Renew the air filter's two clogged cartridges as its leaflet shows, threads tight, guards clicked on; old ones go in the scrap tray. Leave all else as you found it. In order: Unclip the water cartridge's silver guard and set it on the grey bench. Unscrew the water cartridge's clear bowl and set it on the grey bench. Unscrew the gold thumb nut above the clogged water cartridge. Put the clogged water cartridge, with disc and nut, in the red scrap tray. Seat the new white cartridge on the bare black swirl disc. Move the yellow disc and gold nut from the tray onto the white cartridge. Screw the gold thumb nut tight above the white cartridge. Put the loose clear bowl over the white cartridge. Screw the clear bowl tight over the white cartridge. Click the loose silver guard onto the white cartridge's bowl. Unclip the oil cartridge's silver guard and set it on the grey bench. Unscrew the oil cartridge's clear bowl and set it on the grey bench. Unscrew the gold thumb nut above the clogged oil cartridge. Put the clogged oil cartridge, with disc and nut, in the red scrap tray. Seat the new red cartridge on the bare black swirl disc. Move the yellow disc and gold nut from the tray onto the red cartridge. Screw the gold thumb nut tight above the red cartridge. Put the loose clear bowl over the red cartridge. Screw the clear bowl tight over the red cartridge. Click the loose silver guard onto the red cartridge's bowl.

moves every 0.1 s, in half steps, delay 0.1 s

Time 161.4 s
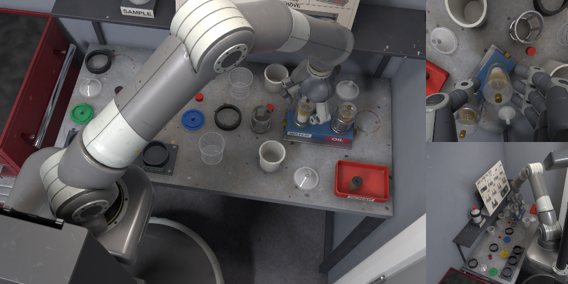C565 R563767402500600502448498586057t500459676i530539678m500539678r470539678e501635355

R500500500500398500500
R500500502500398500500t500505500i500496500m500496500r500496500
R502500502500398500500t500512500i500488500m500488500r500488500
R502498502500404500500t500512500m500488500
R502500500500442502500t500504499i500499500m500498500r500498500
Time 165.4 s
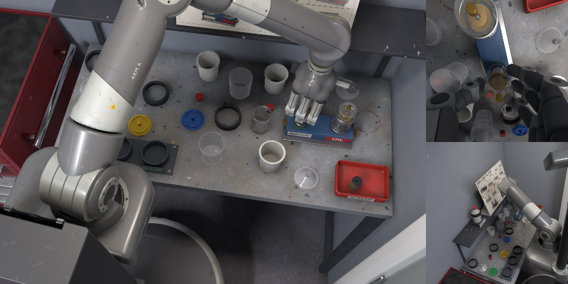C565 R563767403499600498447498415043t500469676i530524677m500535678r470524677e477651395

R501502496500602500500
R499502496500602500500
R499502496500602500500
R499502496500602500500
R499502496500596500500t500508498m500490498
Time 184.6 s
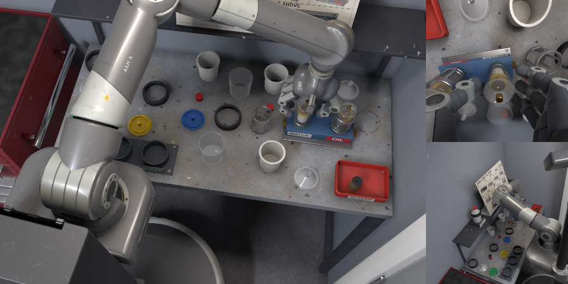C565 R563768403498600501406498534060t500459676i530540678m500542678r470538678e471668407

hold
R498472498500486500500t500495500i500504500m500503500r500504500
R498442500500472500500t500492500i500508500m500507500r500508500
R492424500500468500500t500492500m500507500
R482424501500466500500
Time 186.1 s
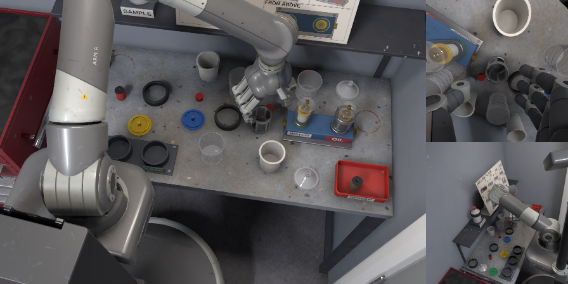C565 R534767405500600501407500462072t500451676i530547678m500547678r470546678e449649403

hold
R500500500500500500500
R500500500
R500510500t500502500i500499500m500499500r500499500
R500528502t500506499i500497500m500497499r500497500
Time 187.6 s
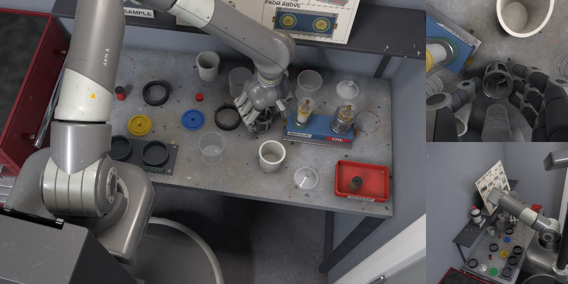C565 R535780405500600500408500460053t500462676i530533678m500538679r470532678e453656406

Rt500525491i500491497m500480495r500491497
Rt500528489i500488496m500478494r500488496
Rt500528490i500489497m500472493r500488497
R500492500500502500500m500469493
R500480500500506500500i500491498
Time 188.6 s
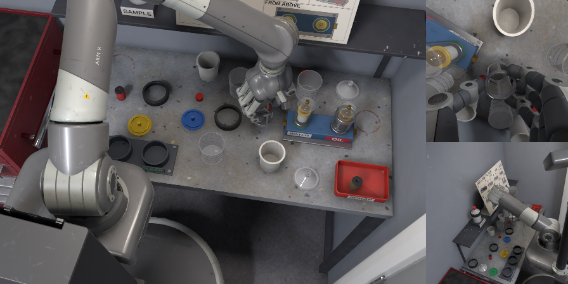C565 R536766405500600501405500468050t500468674i530525676m500541679r470526676e449649403

R533408498500510502500
R545414496500510502500
R560422495500512500500
R574440496500512500500
R583462493500510502500
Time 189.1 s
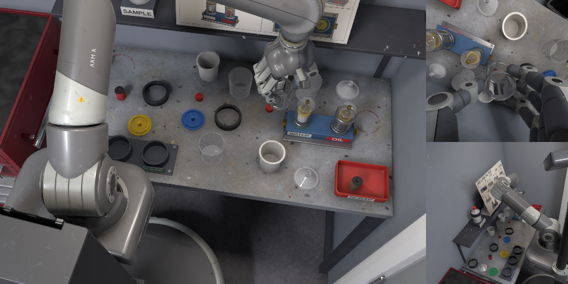C565 R546742404500600501402501479050t500468674i530525676m500541679r470526676e452642398

R576488494500510500500
R556514496500510500500
R531520498500508500500
hold
R502502500
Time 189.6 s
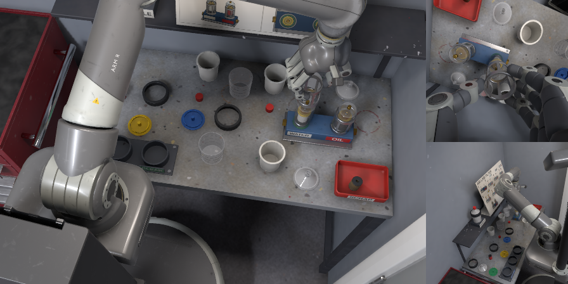C565 R563739403499600500401499488050t500468674i530525676m500541679r470526676e468648398

hold
R498500500500500498500
hold
hold
R502508500499500504500
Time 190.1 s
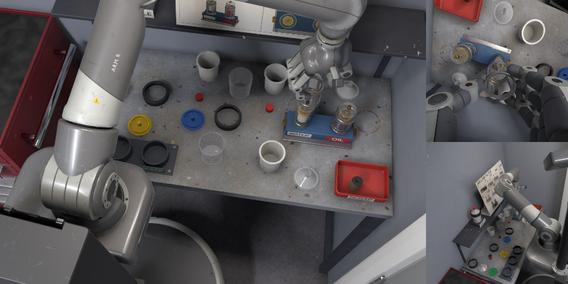C565 R563740403500600500401500488050t500468674i530525676m500541679r470526676e467648398

R506516501498500510500
R506520501
R502522500499500504500
R498534500
R500548500
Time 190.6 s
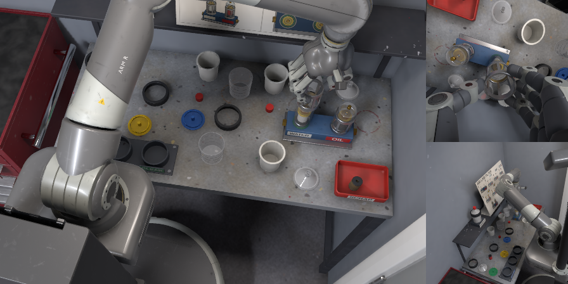C565 R564744403495600499401495488050t500468674i530525676m500541679r470526676e472652398

R500556500
R500556500t500526492m500469492r500491498
R498554500
R500556500
R500552500
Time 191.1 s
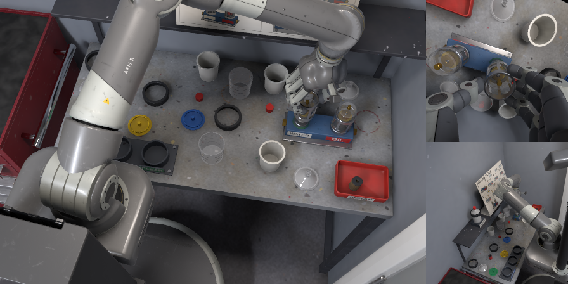C565 R564759403495600499401494488050t500467675i530525676m500540679r470525676e474659401

R498546500
R500526498
R500508498
hold
hold
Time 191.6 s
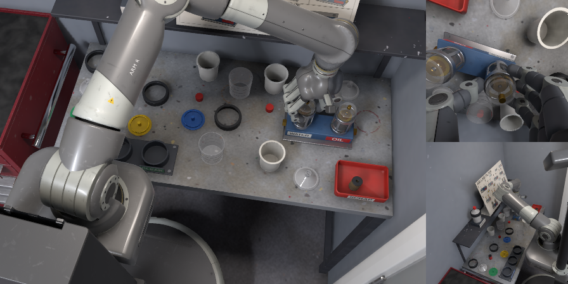C565 R564768403495600499401495488050t500467675i530525676m500540679r470525676e475664403

hold
hold
R500502500
R500506500
R500510500
R500510500
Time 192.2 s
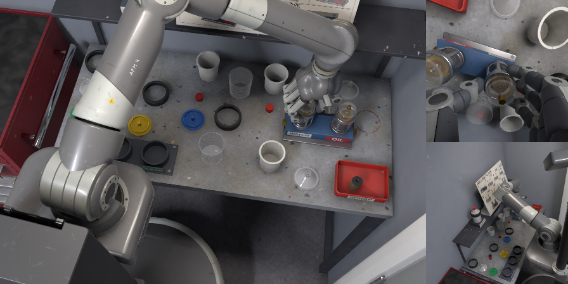C565 R564769403495600499401495488050t500467675i530525676m500540679r470525676e475664403

R500510500
R500514500
R500518500
R498520500
R498520500t500529489m500475495
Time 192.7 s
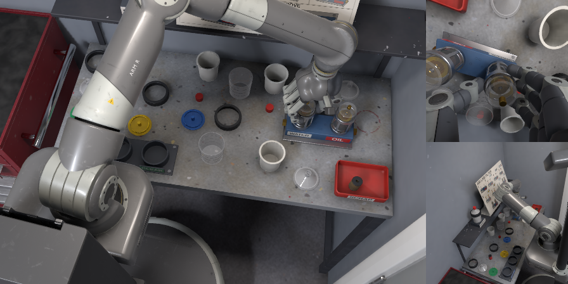C565 R564770403495600500401495488050t500467675i530525676m500540679r470525676e476665403

hold
hold
R498506500
R498496500t500521493i500494498m500480496r500493498
R494494499t500507498i500498499m500493499r500497499
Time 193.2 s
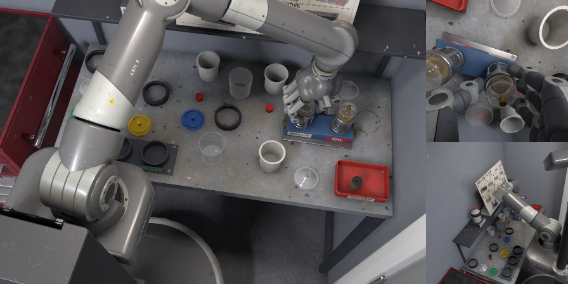C565 R564770403495600499401495488050t500468674i530525676m500541679r470526676e476665403

R492496499t500499500i500501500m500501500r500501500
Rt500499500i500502500m500502500r500502500
Rt500499500i500504500m500504500r500504500
R496498499t500498499i500505500m500505500r500505500
Rt500489500i500516501m500510499r500518501
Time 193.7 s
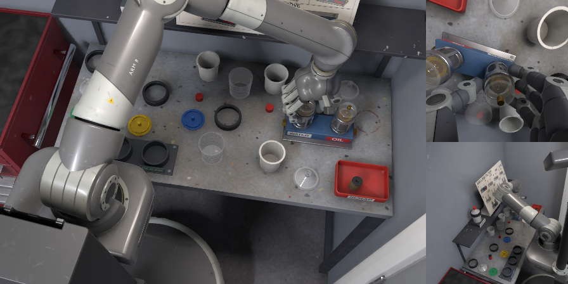C565 R563770403495600499401495488057t500463675i530528676m500544679r470528676e475664404

Rt500487500i500516501m500506499
Ri500513501m500501499
Rt500496501i500506501m500496500r500505501
R500494500500502500500i500503501
R500470500500508500500m500497500
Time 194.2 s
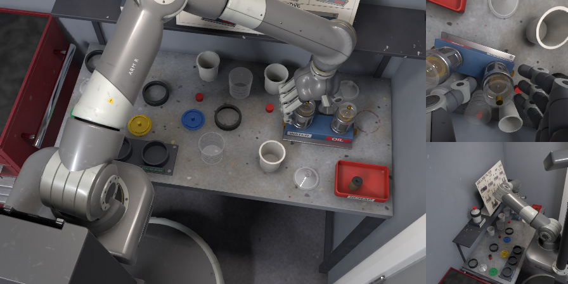C565 R563769403495600499401495489073t500451676i530545678m500548678r470545678e475664404

R500444500500512500500
R504424499500514500500
R514416499500516498500
R544430492500516498500
R574454487500516498500
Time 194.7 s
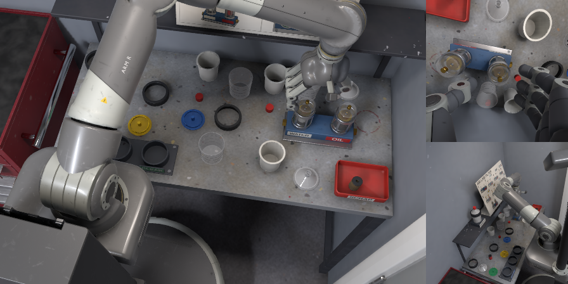C565 R566751403496600500400496501071t500452676i530546678m500546678r470545678e472657401

R597486484498516498500
R599512484499516496500
R576544488501516494500
R549566491501516494500
R523578496501516496500
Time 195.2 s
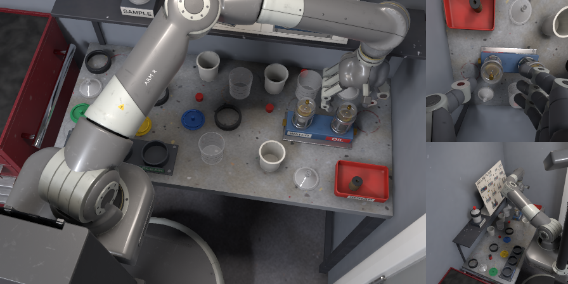C565 R588754399499600500401499517071t500452676i530546678m500546678r470545678e490666396

R506580499500516498500
R500564500500516498500
R498542500500514498500t500504500i500496500m500496500r500496500
R500520498500508498500t500512500i500488500m500488500r500488500
R504506499t500512500i500488500m500488500r500488500
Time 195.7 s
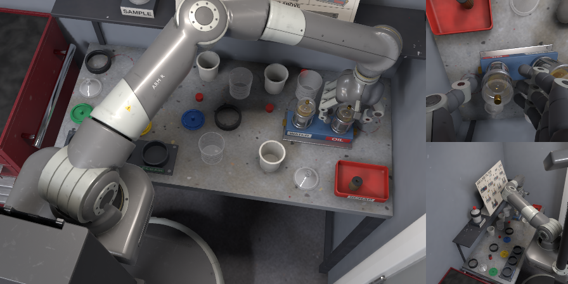C565 R590770399500600500405500531067t500453676i530544678m500544678r470544678e494678398

Rt500512500i500488500m500488500r500488500
Rt500512500i500489500m500500499r500489500
Rt500507498i500498499m500495499r500497499
Rt500517494i500495498m500487497r500494498
Rt500527489i500490496m500479495r500490496
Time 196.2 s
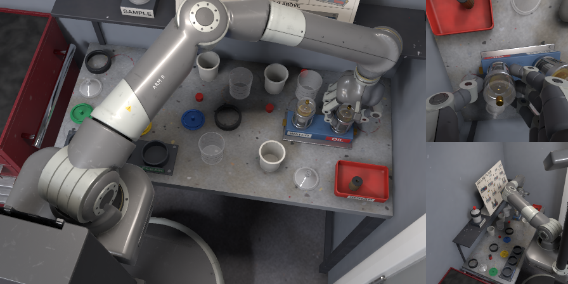C565 R591770398500600500405500531052t500465676i530529678m500541679r470528678e494678397

Rm500478495
R498496500t500530489i500488497m500473494r500488497
R498486500t500529489
R498472500r500489497
R498452500i500490497
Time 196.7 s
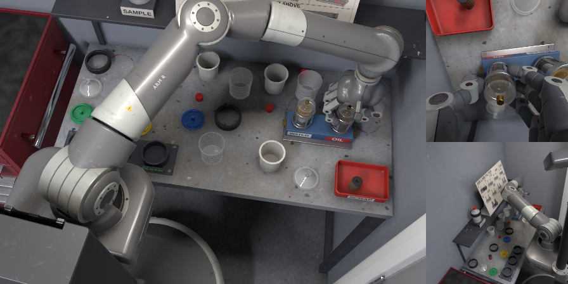C565 R591768398500600500405500531049t500468675i530525676m500540678r470525677e494678397

R500440500500498500500
R500430500500494500500
R498424502500494500500
R500424502500494500500
R498426500500494502500
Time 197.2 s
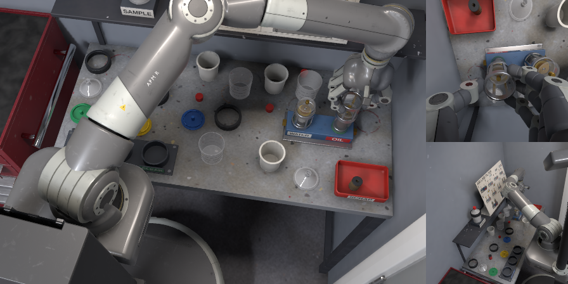C565 R590750398501600500404501528049t500468675i530525676m500540678r470525677e492669395

R494428491500494502500
R486436479500494500500
R467466457500494500500
R454502441500494502500
R455540439500494502500
